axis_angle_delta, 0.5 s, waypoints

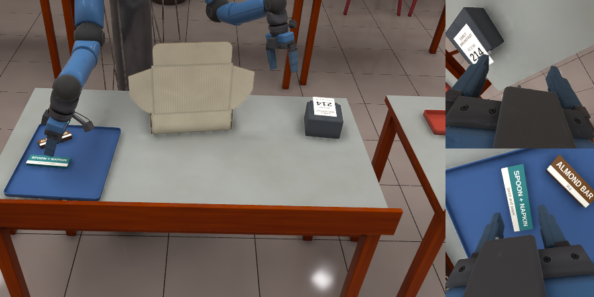R 448 -545 76, -21 -26 -94, -79 62 0, 57. L 552 263 171, 34 3 -94, -94 -10 -34, 94. Base. Camera 1682 -820 1045, -62 46 -63, 56 83 5

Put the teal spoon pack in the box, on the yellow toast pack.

right position: -1.2 -1.7 -5.1; rotation: 0.53 -0.85 0.00 0.5; gripper: 5.3
left position: 0.0 0.0 0.0
